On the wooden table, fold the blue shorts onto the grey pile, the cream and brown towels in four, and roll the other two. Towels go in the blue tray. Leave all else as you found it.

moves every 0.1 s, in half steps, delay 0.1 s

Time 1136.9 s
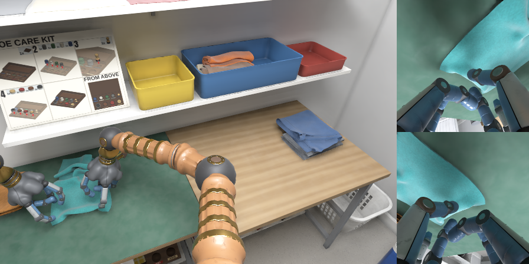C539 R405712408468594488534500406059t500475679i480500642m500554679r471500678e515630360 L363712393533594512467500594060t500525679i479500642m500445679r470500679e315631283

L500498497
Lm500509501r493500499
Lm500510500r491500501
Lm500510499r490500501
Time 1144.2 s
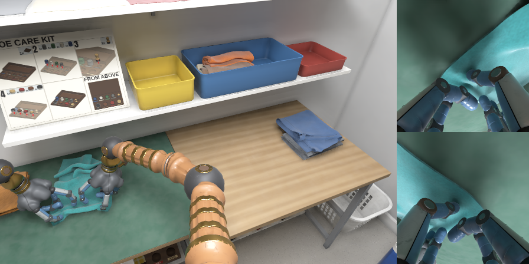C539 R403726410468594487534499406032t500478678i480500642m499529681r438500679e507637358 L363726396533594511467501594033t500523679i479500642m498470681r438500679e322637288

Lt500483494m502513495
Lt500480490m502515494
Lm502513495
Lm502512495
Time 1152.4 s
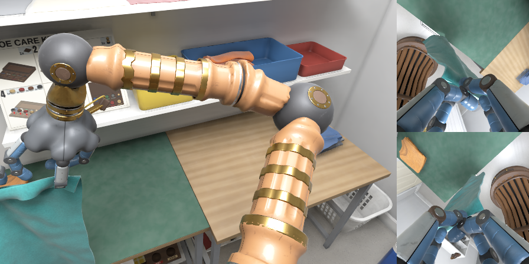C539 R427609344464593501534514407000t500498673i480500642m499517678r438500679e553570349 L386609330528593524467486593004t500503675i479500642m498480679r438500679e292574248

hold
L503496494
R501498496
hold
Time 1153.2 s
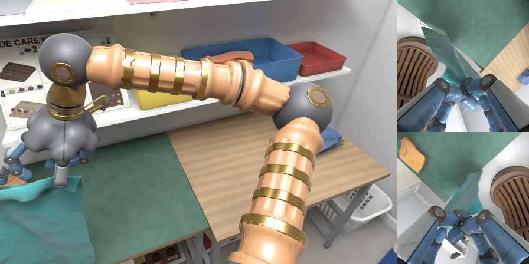C539 R426609344464593501534514407000t500498673i480500642m499517678r438500679e553570349 L387608330528593524467486593004t500503675i479500642m498480679r438500679e292574248

hold
hold
hold
hold
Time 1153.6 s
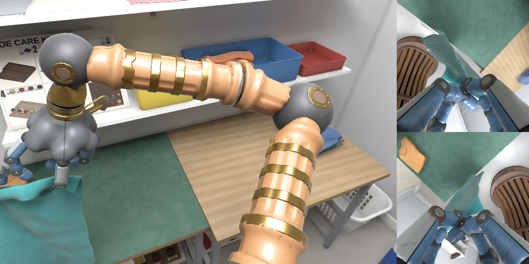C539 R427609344464593501534514407000t500498673i480500642m499517678r438500679e553570349 L387608330528593524467486593004t500503675i479500642m498480679r438500679e292574248

hold
hold
hold
hold
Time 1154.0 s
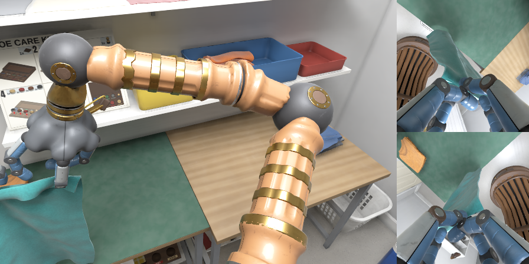C539 R427609344464593501534514407000t500498673i480500642m499517678r438500679e553570349 L387608330528593524467486593004t500503675i479500642m498480679r438500679e292574248

hold
hold
hold
hold
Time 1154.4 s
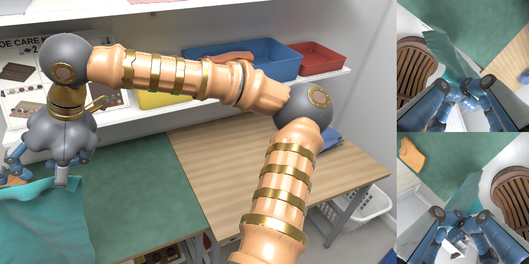C539 R427609344464593501534514407000t500498673i480500642m499517678r438500679e553570349 L387608330528593524467486593004t500503675i479500642m498480679r438500679e292574248

hold
hold
hold
hold
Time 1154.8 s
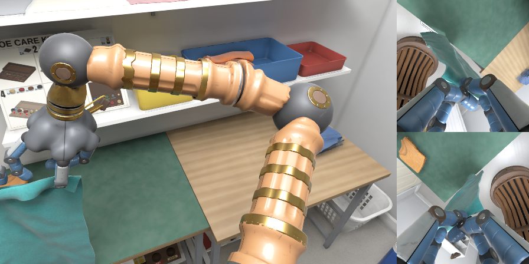C539 R427609344464593501534514407000t500498673i480500642m499517678r438500679e553570349 L387608330528593524467486593004t500503675i479500642m498480679r438500679e292574248

hold
hold
hold
hold
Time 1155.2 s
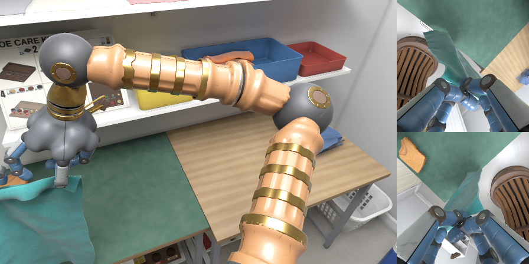C539 R427609344464593501534514407000t500498673i480500642m499517678r438500679e553570349 L387608330528593524467486593004t500503675i479500642m498480679r438500679e292574248

hold
hold
hold
hold
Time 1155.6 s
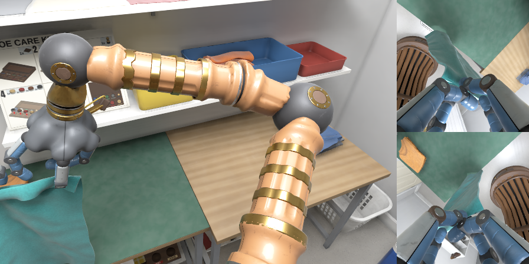C539 R427609344464593501534514407000t500498673i480500642m499517678r438500679e553570349 L387608330528593524467486593004t500503675i479500642m498480679r438500679e292574248

hold
hold
hold
hold
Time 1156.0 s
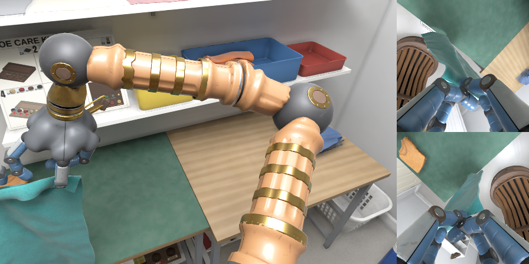C539 R427609344464593501534514407000t500498673i480500642m499517678r438500679e553570349 L387608330528593524467486593004t500503675i479500642m498480679r438500679e292574248

hold
hold
B500499500
B500495500
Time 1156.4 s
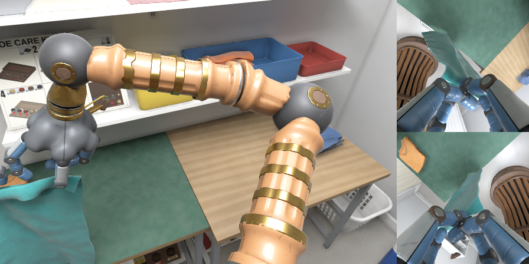C539 R427609344464593501534514407000t500498673i480500642m499517678r438500679e553570349 L387608330528593524467486593004t500503675i479500642m498480679r438500679e292574248

B500489500
B500483500
B500477500
B500472500
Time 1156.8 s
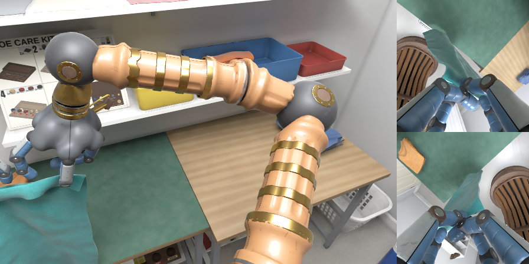C539 R430609345464593501534514407000t500498673i480500642m499517678r438500679e557570351 L390609331528593524467486593004t500503675i479500642m498480679r438500679e297574249

B500467500
B500462500
B499458501
B499453501
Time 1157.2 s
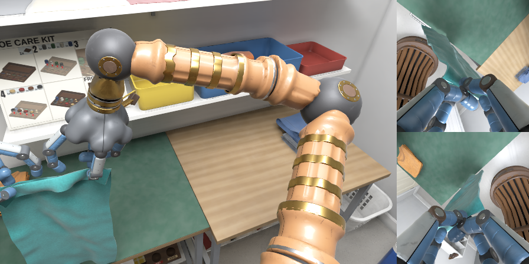C539 R444609350464593501534514407000t500498673i480500642m499517678r438500679e571570356 L404608336528593524467486593004t500503675i479500642m498480679r438500679e310574254

B500449500
B500446500
B500442500
B500439500
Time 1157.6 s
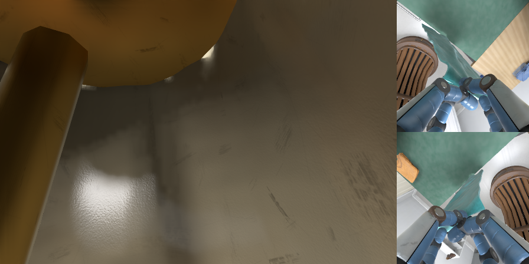C539 R465609358464593501534514407000t500498673i480500642m499517678r438500679e591570363 L425608344528593524466486593004t500503675i479500642m498480679r438500679e331574262

B499437501
B499435501
B500433500
L503498497 B500432500
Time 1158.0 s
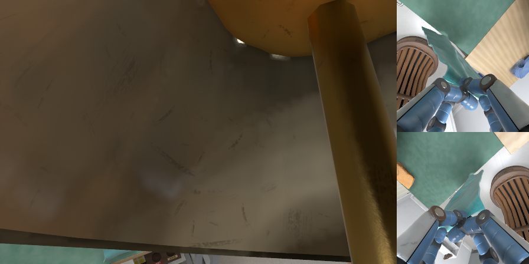C539 R492609368464593501534514407000t500498673i480500642m499517678r438500679e618570373 L451609353528593524466486593004t500503675i479500642m498480679r438500679e358574271

B499431501
B499431501
B500432500
B500433500
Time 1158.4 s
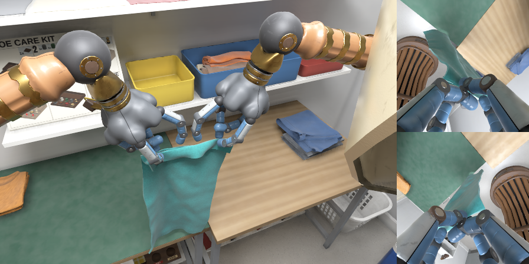C539 R521609378464593500534514407000t500498673i480500642m499517678r438500679e646570384 L480609364528593524466486593004t500503675i479500642m498480679r438500679e387574281

B499434500
B499436500
B500438501
B500440501
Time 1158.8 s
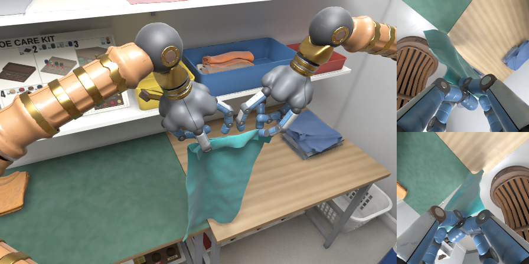C539 R549609388463593500534514407000t500498673i480500642m499517678r438500679e674570394 L509608374527593524466486593004t500503675i479500642m498480679r438500679e415574291

B500443500
B500447500
B499451500
B499455500
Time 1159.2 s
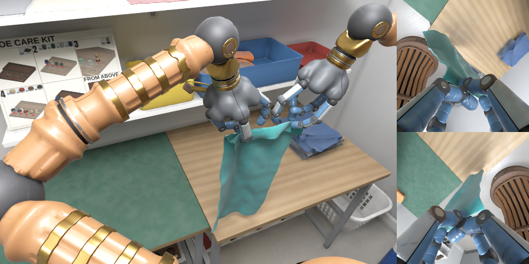C539 R573609398463593500534514407000t500498673i480500642m499517678r438500679e698570403 L533608383527593524466486593004t500503675i479500642m498480679r438500679e439574300

B500460500
B500465501
B500470501
B500475500
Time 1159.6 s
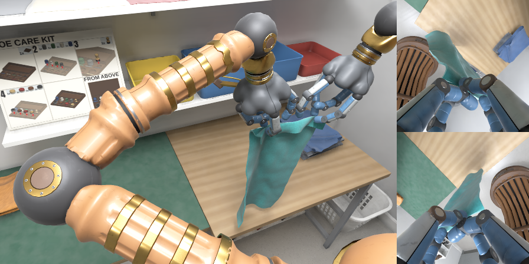C539 R590609404463593500534514407000t500498673i480500642m499517678r438500679e715570410 L550608389527593524466486593004t500503675i479500642m498480679r438500679e456574306

B500480500
B500486500
B500492500
hold
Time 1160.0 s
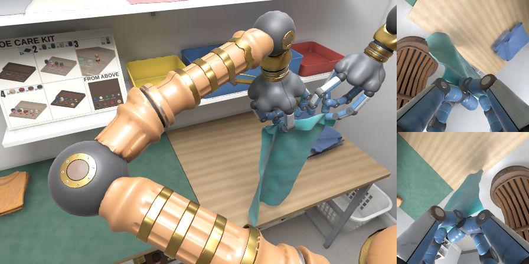C539 R598609407463593500535514407000t500498673i480500642m499517678r438500679e724570413 L558608393527593524466486593004t500503675i479500642m498480679r438500679e464574309

L496498496501500499500
hold
hold
hold
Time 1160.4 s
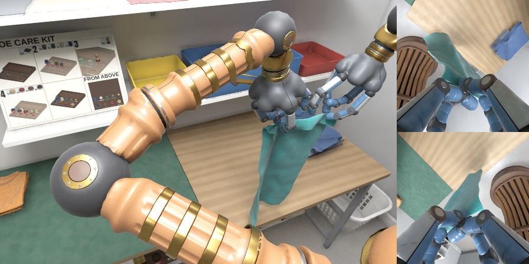C539 R598609407464593500535514407000t500498673i480500642m499517678r438500679e724570413 L558608393528593524466486593004t500503675i479500642m498480679r438500679e465574309

hold
hold
hold
hold
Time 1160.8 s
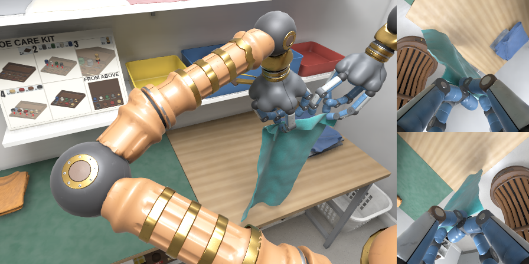C539 R599609407464593500534514407000t500498673i480500642m499517678r438500679e724570413 L559608393528593524466486593004t500503675i479500642m498480679r438500679e465574309

hold
hold
hold
hold
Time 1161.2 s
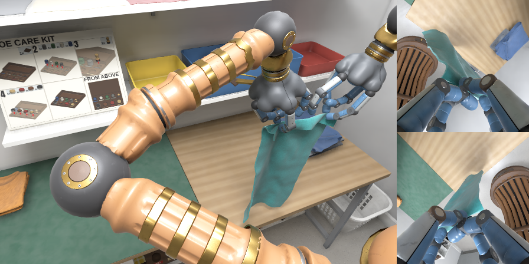C539 R598609407464593500535514407000t500498673i480500642m499517678r438500679e724570413 L558608393528593524466486593004t500503675i479500642m498480679r438500679e465574309

hold
hold
hold
hold
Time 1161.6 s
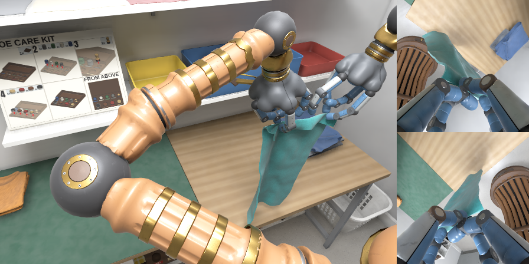C539 R598609407464593500535514407000t500498673i480500642m499517678r438500679e724570413 L558608393528593524466486593004t500503675i479500642m498480679r438500679e465574309

hold
hold
hold
hold
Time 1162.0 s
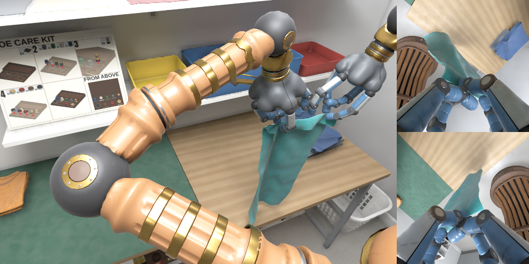C539 R598609407464593500535514407000t500498673i480500642m499517678r438500679e724570413 L558608393528593524466486593004t500503675i479500642m498480679r438500679e465574309

hold
hold
hold
hold
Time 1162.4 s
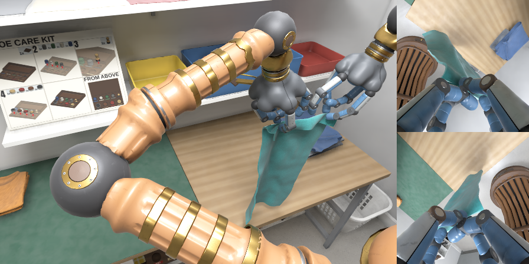C539 R598609407464593500535514407000t500498673i480500642m499517678r438500679e724570413 L558608393528593524466486593004t500503675i479500642m498480679r438500679e465574309

hold
hold
R507502482 L506502483
R513506468497502500500 L513506468497502500500
R516506462 L516506462496502499500
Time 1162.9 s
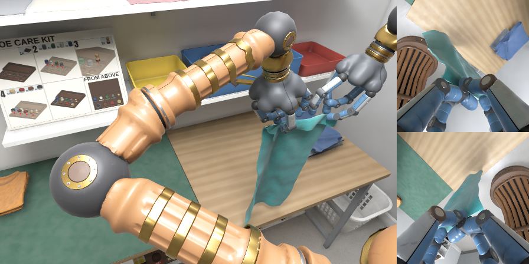C539 R599609406464593500535514407000t500498673i480500642m499517678r438500679e725571413 L559609392528593524466486593004t500503675i479500642m498480679r438500679e465574309

R516506462497500500500e507498496 L516506465e499504493
R515506463496500499500 L515508466497500500500e497498491
R513508465496502499500 L513510468496502499500e497502494
R509518475 L509518477e497510497
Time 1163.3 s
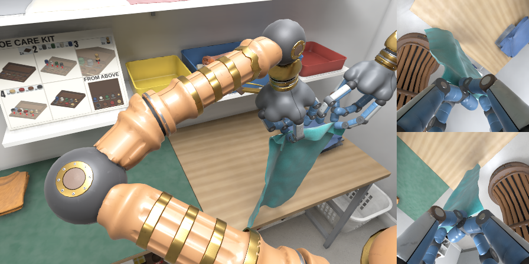C539 R602611398464593499534512406000t500498673i480500642m499517678r438500679e728570412 L562611384528593522466488593004t500503675i479500642m498480679r438500679e464574307

R506528486 L506526486e497516500
R504532490497500500500 L504530490497500500500
R503532492 L503532489
R504532490499498499500 L503532489499500499500
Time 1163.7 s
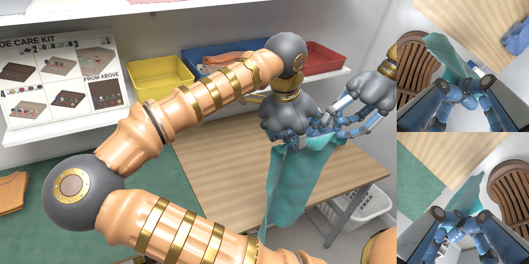C539 R604617394464593497533510406000t500498673i480500642m499517678r438500679e729573412 L564616380529594520467490594004t500503675i479500642m498480679r438500679e463577306

R504530487 L503530489
R503530492e503514503 L503530492
R501530496e503514503 L501530496
R501528499e501518504 L503528497
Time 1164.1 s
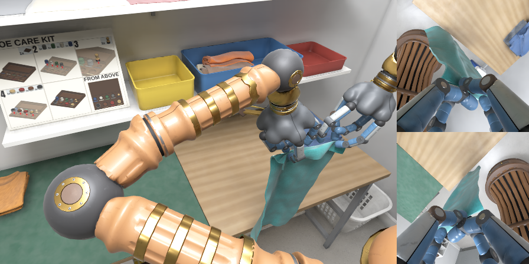C539 R604624392465594497534509406000t500498673i480500642m499517678r438500679e729576413 L564624379530594519467491594004t500503675i479500642m498480679r438500679e462582305

R501528499e501518504 L501528499
R501530499e501518504 L501530499
R503528497e503518503 L500528497
R501528496e500516503 L500528497
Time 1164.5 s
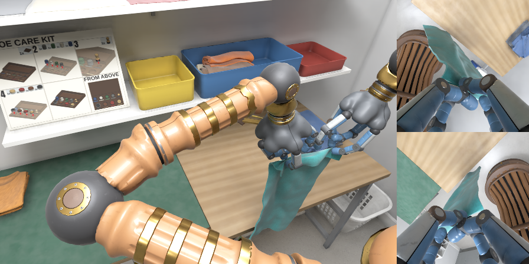C539 R604631393465594496534509406000t500498673i480500642m499517678r438500679e730580413 L564631379530594519467491594004t500503675i479500642m498480679r438500679e461586305

R500526497 L500526497
R501516499 L501516496
hold
L501498499
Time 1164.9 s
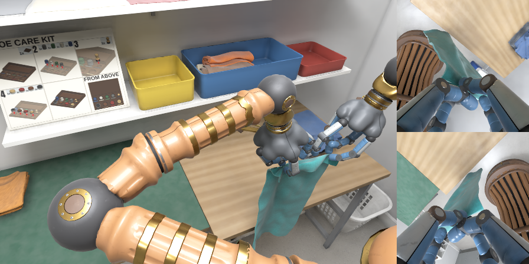C539 R604637392465594496534509406000t500498673i480500642m499517678r438500679e730583414 L564636378530593519467491594004t500503675i479500642m498480679r438500679e460589305

Le501494501
hold
hold
hold
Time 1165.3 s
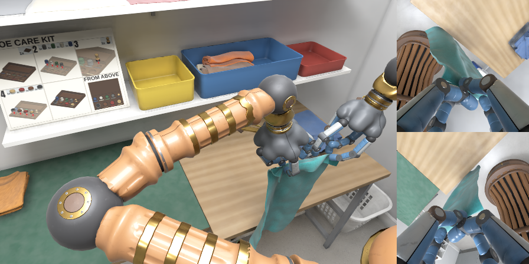C539 R604637392465594496533509406000t500498673i480500642m499517678r438500679e730583414 L564636378530594519467491594004t500503675i479500642m498480679r438500679e460588305

hold
hold
R500500500 L500498500
hold
